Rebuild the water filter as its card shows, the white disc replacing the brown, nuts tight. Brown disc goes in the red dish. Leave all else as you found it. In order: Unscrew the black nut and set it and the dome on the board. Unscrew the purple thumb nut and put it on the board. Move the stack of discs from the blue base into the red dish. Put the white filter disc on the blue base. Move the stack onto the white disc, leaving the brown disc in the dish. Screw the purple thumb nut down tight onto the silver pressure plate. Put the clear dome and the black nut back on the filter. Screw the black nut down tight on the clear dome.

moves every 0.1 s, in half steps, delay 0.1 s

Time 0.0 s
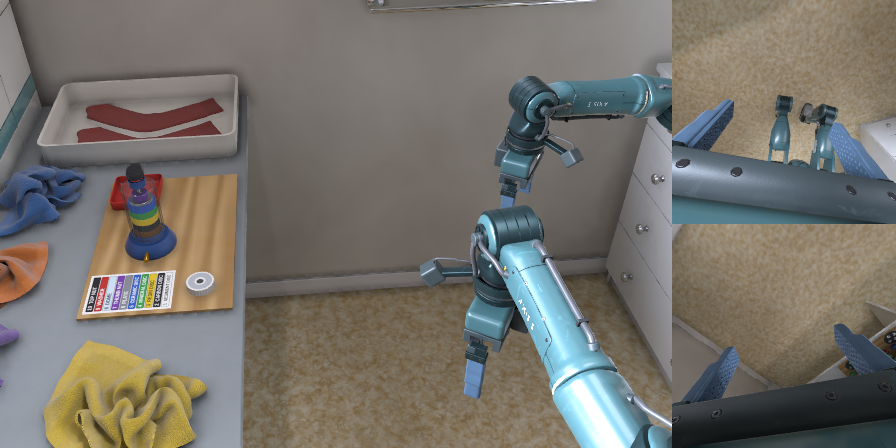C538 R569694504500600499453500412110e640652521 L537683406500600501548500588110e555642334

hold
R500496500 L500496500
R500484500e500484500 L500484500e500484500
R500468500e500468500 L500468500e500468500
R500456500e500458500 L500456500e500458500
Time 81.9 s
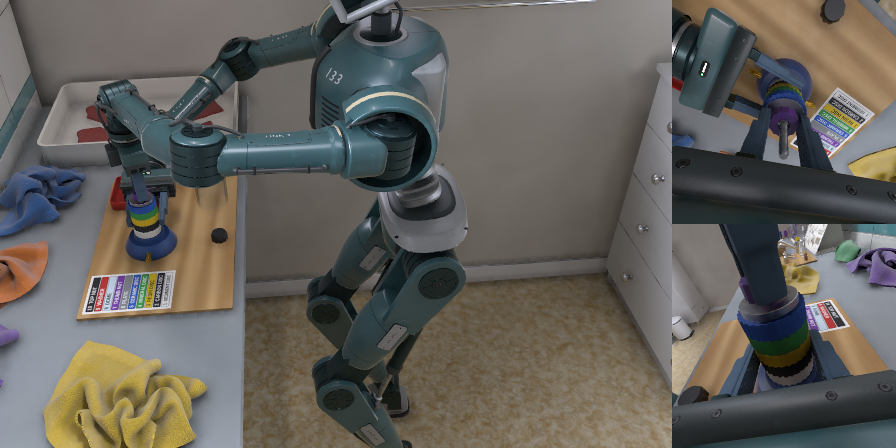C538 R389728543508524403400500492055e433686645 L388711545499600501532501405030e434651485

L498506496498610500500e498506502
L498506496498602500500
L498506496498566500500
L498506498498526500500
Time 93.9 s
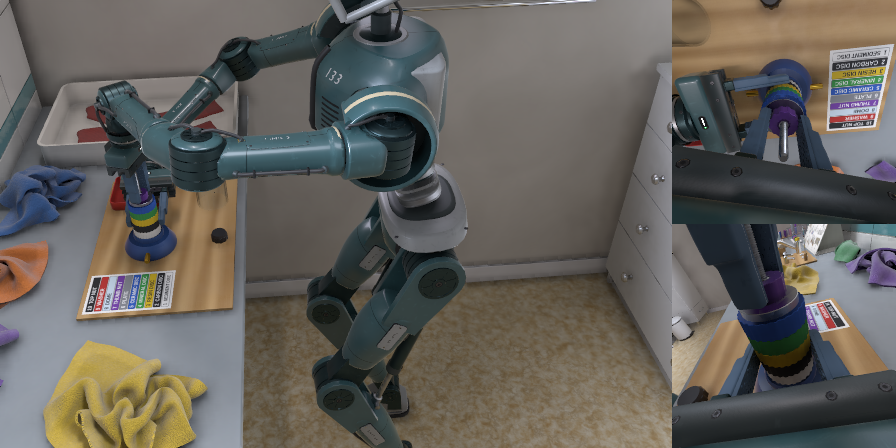C538 R389728543508524403400500492055e433686645 L388712544500600500466500406030e434653485

L500500502500526500500
hold
hold
L500500502500454500510e500492502
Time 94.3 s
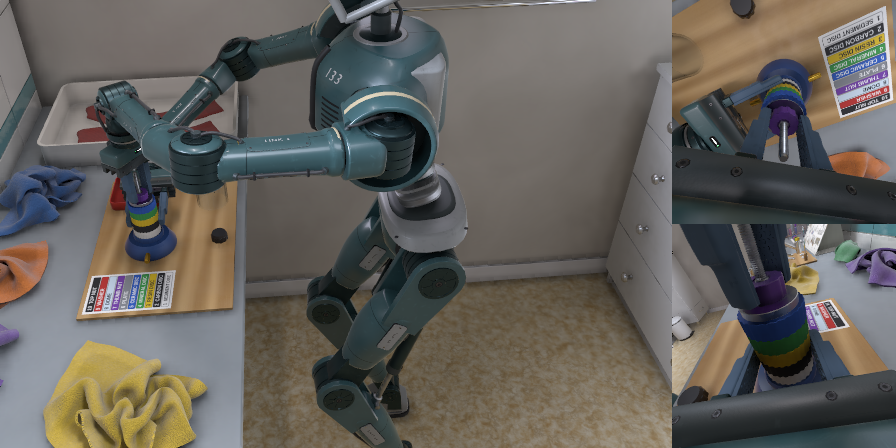C538 R389728543508524403400500492055e433686645 L388712544500600500447500415030e434654485

L500500502498408500500
L500500500498388500500
L500502498500386500500e500494500
L500502498500384500500
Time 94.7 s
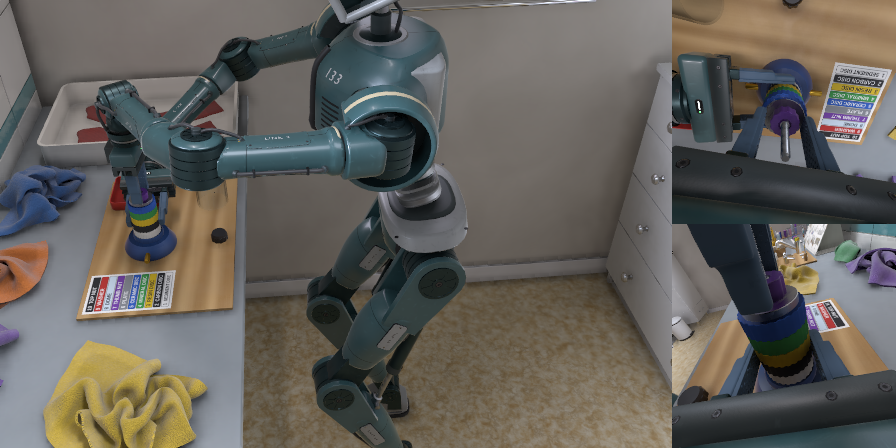C538 R389728543508524403400500492055e433686645 L388712545500600500508500400040e434653486

L500500500500386500500e500490502
L500500500498386500500
L500498500498386500500
L500498500500386500500e500490502
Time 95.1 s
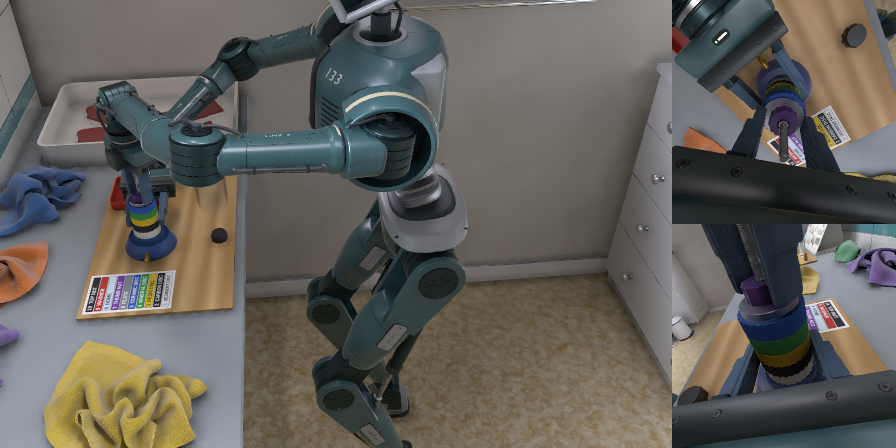C538 R389728543508524403400500492055e433686645 L388712545500600500579500439040e434651486

L500500500500386500500
L500500500500386500500
L500502500500386500500e500488504
L500500500500386500500
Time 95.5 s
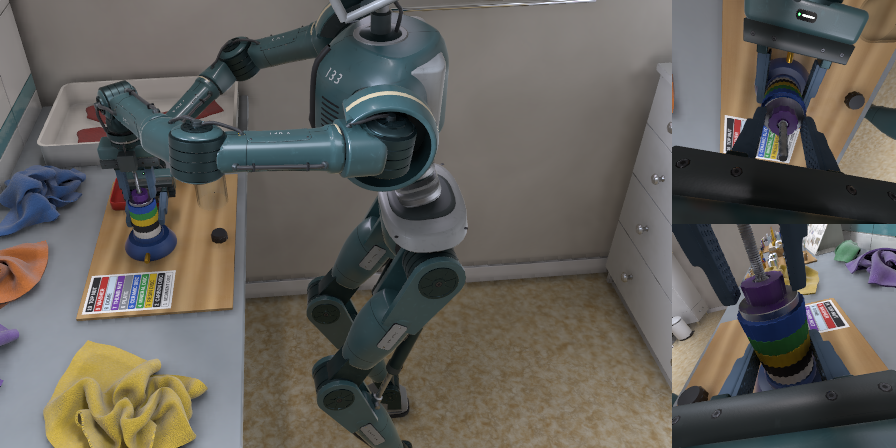C538 R389728543508524403400500492055e433686645 L388712545500600500599500517040e434650486

L500498500498386500500
L500500500498386500500
L500500500500384500500e502488502
L500500500500386500500
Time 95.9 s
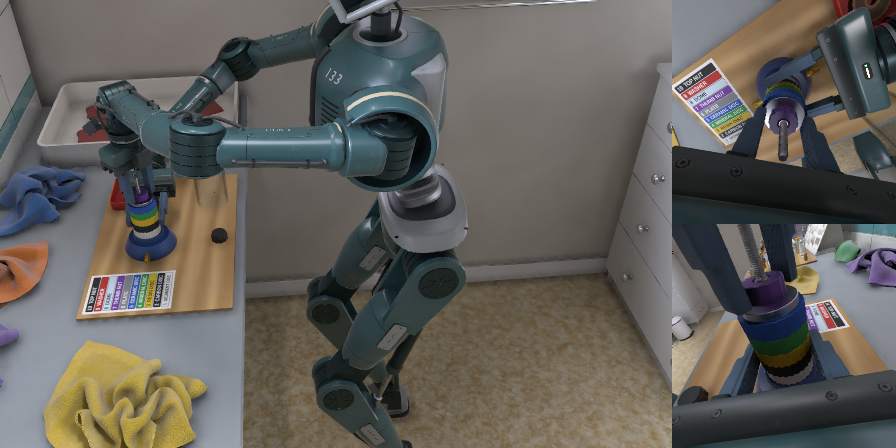C538 R389728543508524403400500492055e433686645 L388712545500600500553500585040e435648487

L500500500500386500500
L500500500500386500500e502488502
L500500498500386500500
L500498500498386500500
